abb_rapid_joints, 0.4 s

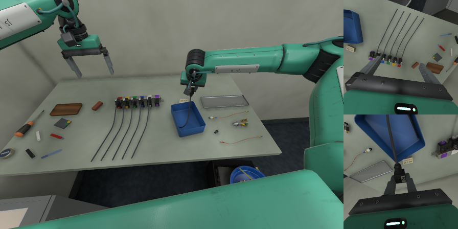R joints 103 41 -107 107 -109 78 -90, 643 -208 1065, 39 -15 -91, 35 94 0, 27. L joints 108 38 -91 90 -76 100 -127, 621 205 1218, 0 0 -100, 0 100 0, 110. Torso joints 697. Camera 133 -13 1485, 64 -11 -76, -17 -99 0
T_ROB_R: MoveAbsJ [102.8,40.6,-106.6,107.0,-108.7,78.4,-90.0], vmax, fine, tool0;
T_ROB_R: g_MoveTo 27.4;
T_ROB_L: MoveAbsJ [108.2,38.3,-91.0,89.9,-75.7,100.2,-127.2], vmax, fine, tool0;
T_ROB_L: g_MoveTo 110.0;
Set_torso [697.4];

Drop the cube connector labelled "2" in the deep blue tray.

T_ROB_R: MoveAbsJ [97.7,42.2,-109.6,104.7,-109.3,67.5,-107.0], vmax, fine, tool0;
T_ROB_R: g_MoveTo 0.5;
